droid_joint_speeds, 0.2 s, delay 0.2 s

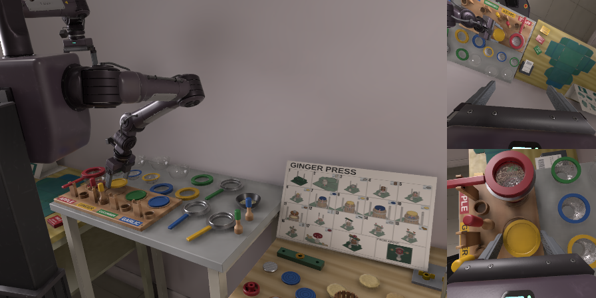R joints 79 31 -113 106 -37 -17 85, 412 14 62, 14 41 -90, 94 -33 0, 79. L joints 143 6 -146 62 -85 65 121, 567 186 496, 0 0 -100, 0 100 0, 110. Torso joints 915. Base. Camera -748 -776 636, 91 26 -33, 25 -97 -7

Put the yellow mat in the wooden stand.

[-0.01, -0.02, 0.00, -0.01, 0.00, -0.01, 0.00, 0.40, 0.00, 0.00, 0.00, 0.00, 0.00, 0.00, 0.00, 0.00, 0.000, 0.000, 0.000, 0.00]
